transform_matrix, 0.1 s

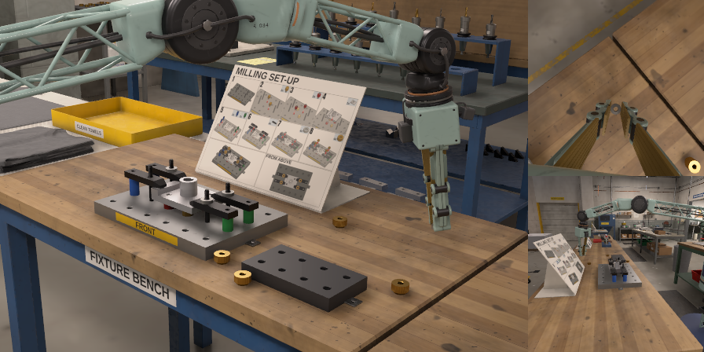R 1108 -423 906, 12 -12 -99, -73 -69 0, 24. Camera -124 -1056 1436, 70 63 -32, 67 -74 1
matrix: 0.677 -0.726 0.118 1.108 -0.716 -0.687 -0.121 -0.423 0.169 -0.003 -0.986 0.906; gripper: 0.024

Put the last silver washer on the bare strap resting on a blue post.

matrix: 0.640 -0.766 0.063 1.087 -0.758 -0.643 -0.110 -0.386 0.125 0.022 -0.992 0.937; gripper: 0.000
